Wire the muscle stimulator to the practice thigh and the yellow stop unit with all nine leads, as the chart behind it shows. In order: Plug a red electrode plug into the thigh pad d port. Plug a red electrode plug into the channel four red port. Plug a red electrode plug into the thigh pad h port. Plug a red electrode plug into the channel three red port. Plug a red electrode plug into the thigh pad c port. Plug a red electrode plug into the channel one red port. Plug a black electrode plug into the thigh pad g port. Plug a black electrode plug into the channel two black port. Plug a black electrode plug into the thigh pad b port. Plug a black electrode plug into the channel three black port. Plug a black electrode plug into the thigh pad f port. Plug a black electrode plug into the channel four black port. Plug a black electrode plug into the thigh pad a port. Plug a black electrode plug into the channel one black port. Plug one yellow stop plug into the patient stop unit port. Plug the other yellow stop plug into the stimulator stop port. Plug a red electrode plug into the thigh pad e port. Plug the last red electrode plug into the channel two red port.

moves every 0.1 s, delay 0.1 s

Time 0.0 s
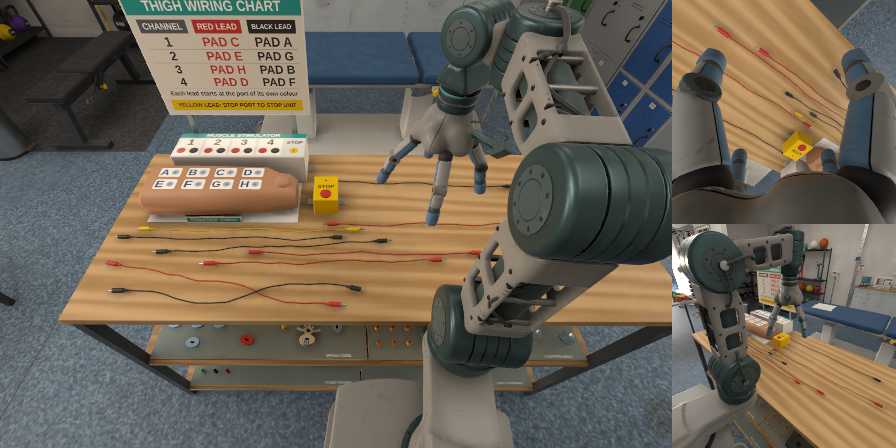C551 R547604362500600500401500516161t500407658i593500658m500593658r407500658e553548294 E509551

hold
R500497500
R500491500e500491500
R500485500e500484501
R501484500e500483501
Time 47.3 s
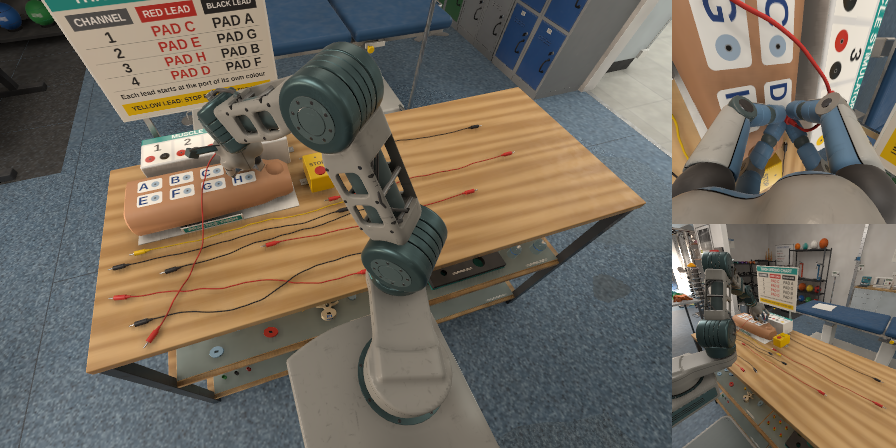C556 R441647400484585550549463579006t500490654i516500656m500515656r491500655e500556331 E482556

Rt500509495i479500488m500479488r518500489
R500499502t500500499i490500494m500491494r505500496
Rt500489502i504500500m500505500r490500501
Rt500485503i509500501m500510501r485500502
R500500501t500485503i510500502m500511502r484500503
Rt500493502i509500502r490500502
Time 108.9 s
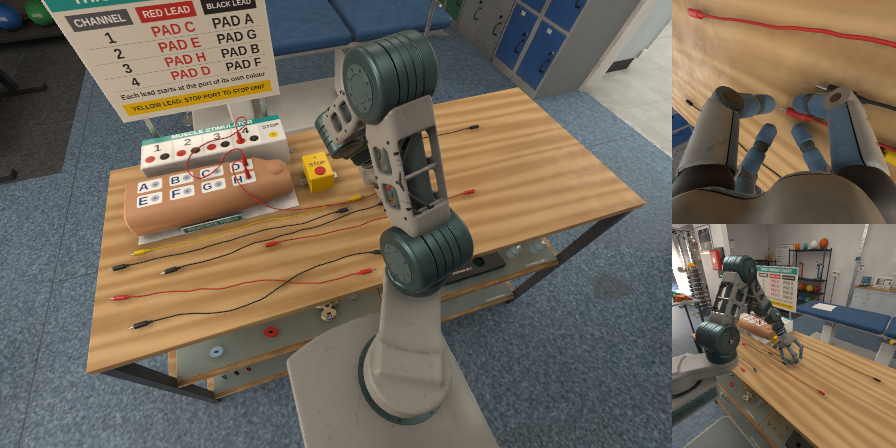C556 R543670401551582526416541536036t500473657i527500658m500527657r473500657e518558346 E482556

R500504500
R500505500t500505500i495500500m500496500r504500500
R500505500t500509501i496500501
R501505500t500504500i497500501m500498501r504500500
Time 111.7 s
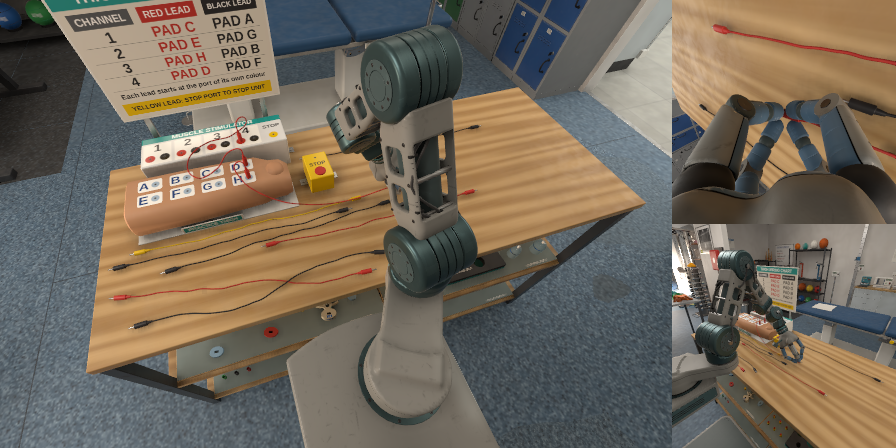C556 R553663398552582526417541538013t500486656i516500657m500518657r486500655e526554342 E482556

R520511495500501500500
R510514498
R504513500
R502509500
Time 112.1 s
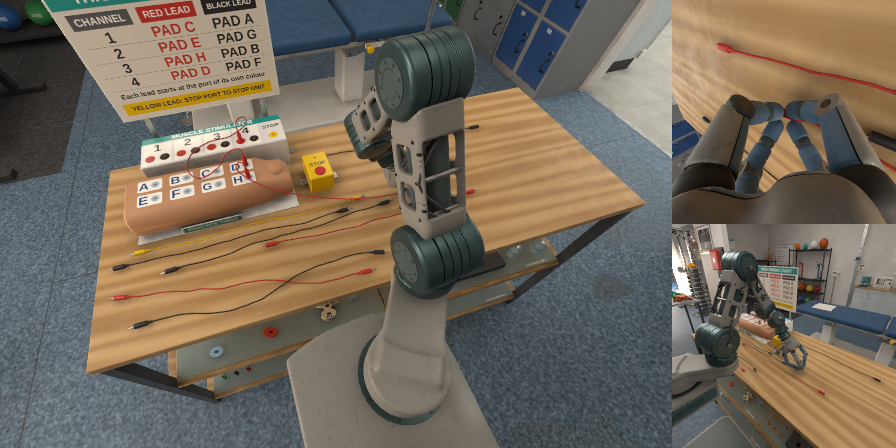C556 R559668397552582525417541539013t500486656i516500657m500518657r486500655e528556344 E482556

R501505500
hold
hold
hold
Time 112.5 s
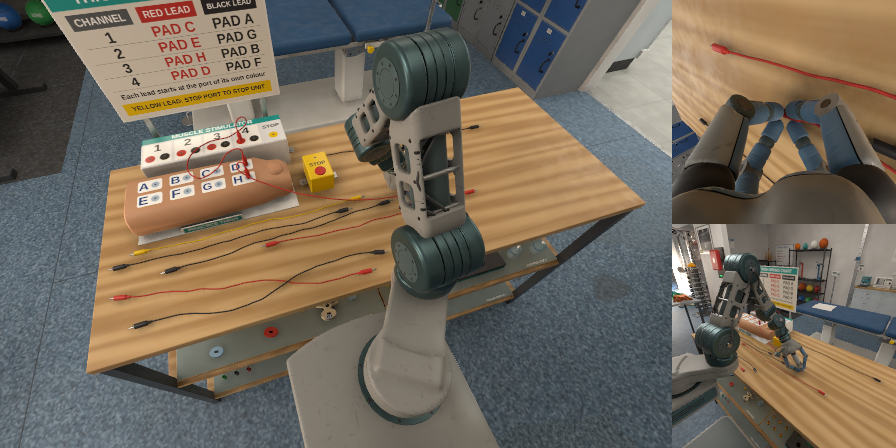C556 R559670397552581525417541539013t500486656i516500657m500518657r486500655e528557346 E482556

Rt500499500i498500499m500497499r499500500
R500499501500500501500t500494501i503500500m500502500r494500501
Rt500488501i509500501m500507500r488500502
R500497500t500488501i510500501m500508500r488500502
R499493500m500507500
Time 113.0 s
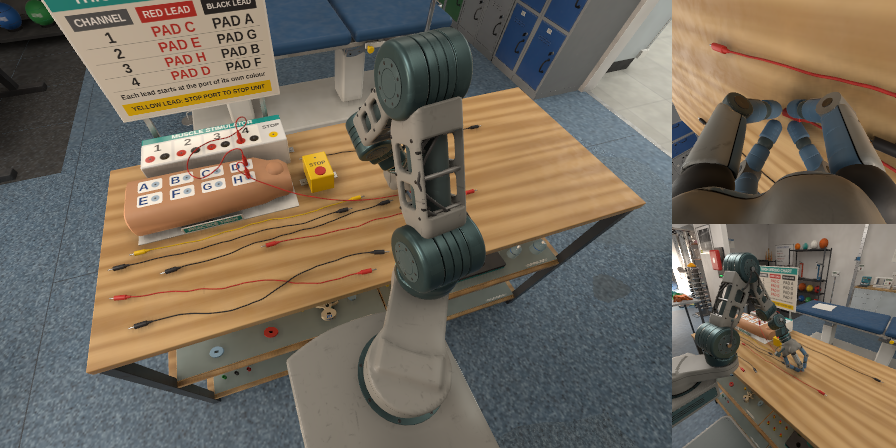C556 R559670397551582525417540539021t500480657i519500657m500520657r481500656e528557345 E482556

R499487500i504500500
R500480500
R501476500
R501483500
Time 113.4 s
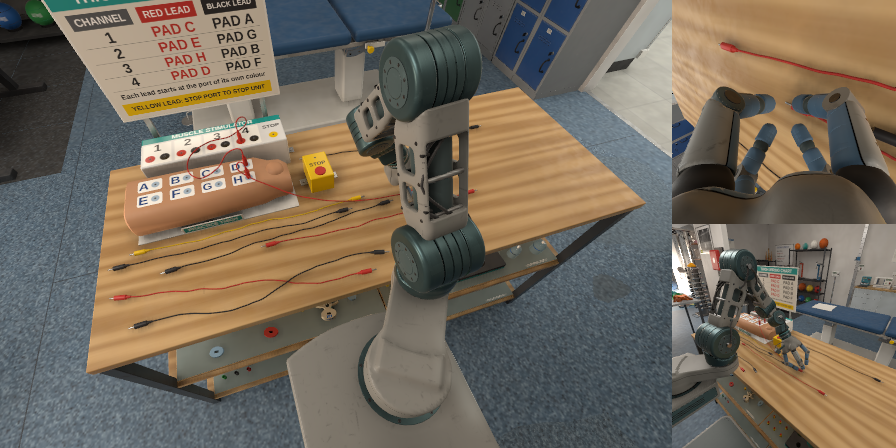C556 R559664397551582525417540539036t500473657i527500658m500527657r473500658e530554341 E482556

R500494500
hold
R500500500
R498499500500500499500
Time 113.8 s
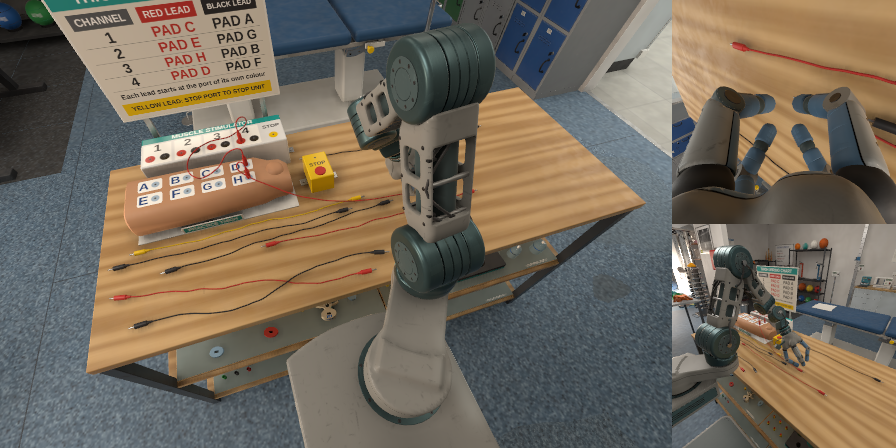C556 R559660397551582525417540539036t500473657i527500658m500527657r473500658e531552338 E482556

R489495501503500493500
R478491502506500487500
R472493503507500483500
R475500503507500483500
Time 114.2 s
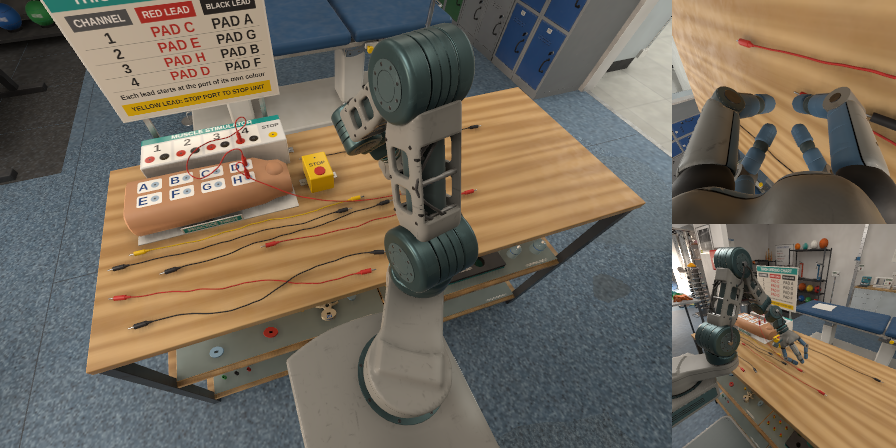C556 R555658398559576528421546541036t500473657i527500658m500527657r473500658e523553339 E482556

R485513503506500487500
R494522502504500492500
R499517501
hold
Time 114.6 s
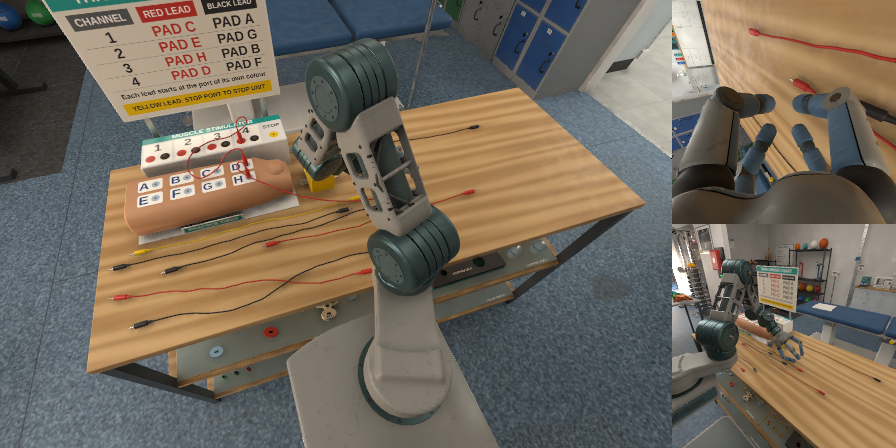C556 R548662399572561534431557545036t500473657i527500658m500527657r473500658e505563348 E482556

R500500500500499500500
hold
hold
R513502497500505501500
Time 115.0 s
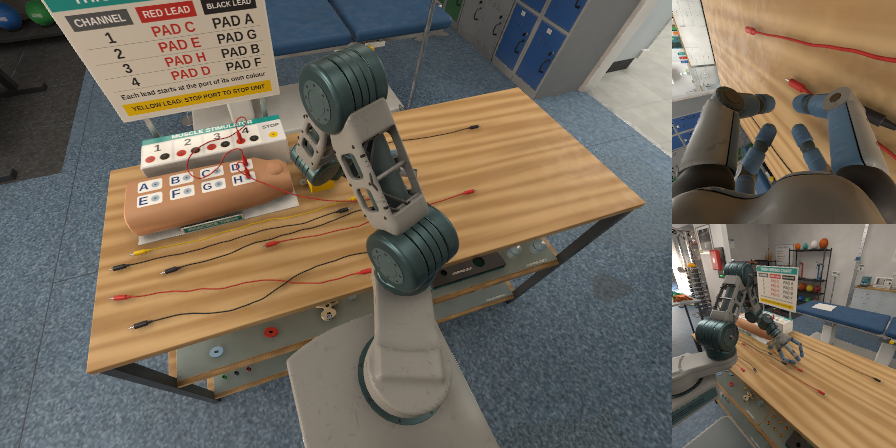C556 R548663399572560535431557545036t500473657i527500658m500527657r473500658e504564349 E482556

R524505494500509501500
R524508495500508500500
R516510496500506500500
R508511498
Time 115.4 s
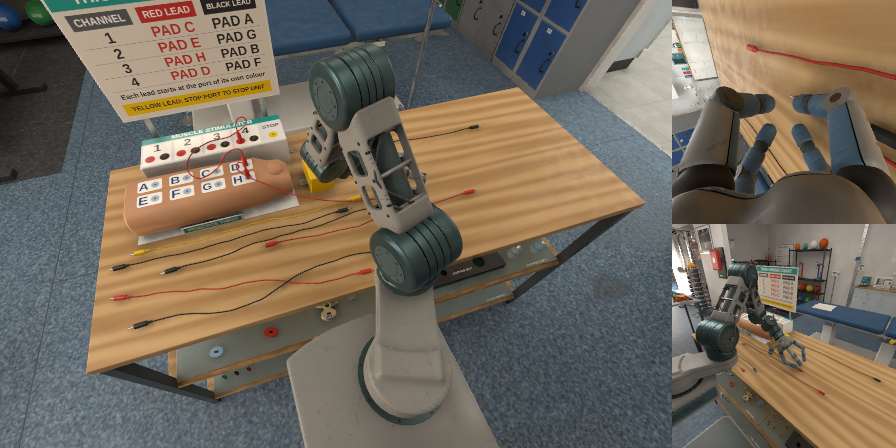C556 R555665397575560528435557551036t500473657i527500658m500527657r473500658e507566352 E482556

R504510499
R501508499
R500506500
R500505500
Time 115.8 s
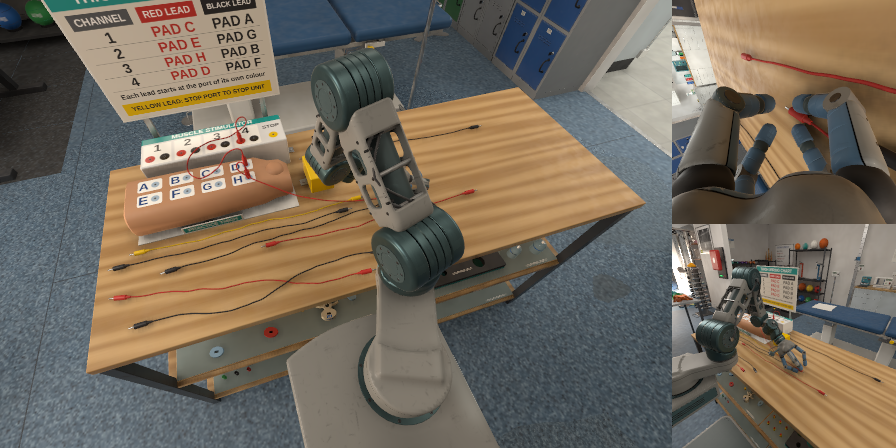C556 R558669397575560526437557553036t500473657i527500658m500527657r473500658e507568355 E482556

R500507500t500505500i496500501m500497501r505500500
R500509500i497500501
R500509500t500505500i498500501m500499502r505500500
R501508500t500505500i504500502m500500502r506500500
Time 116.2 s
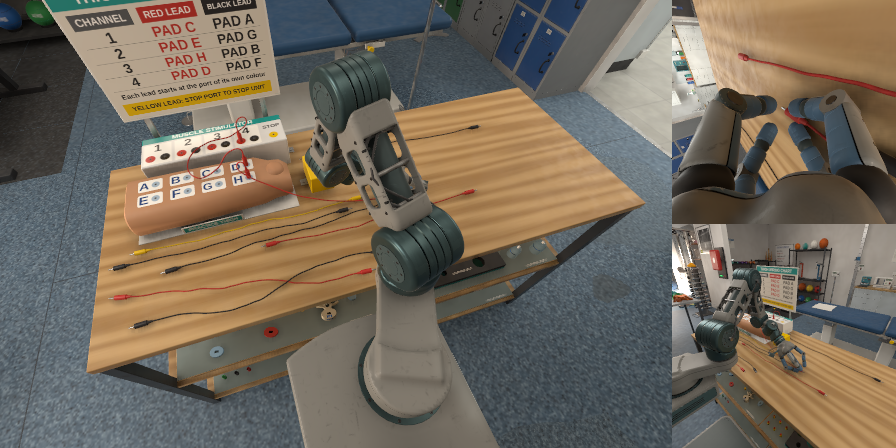C556 R558671397576560526437556553025t500476658i519500656m500520655r476500658e506570357 E482556

Rt500504500m500500502
Rt500502499i500500501m500501501r504500498
Rt500502498i498500500m500500499r504500497
hold
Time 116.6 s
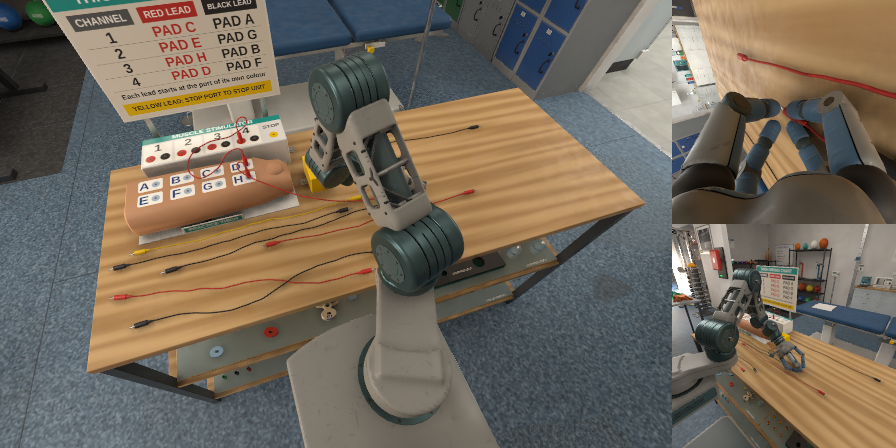C556 R558671397575560526437556553017t500481657i517500655m500517655r482500657e506570357 E482556

hold
Ri499500500
Rm500500501
hold
R500504501t500499500
R500500501r499500500
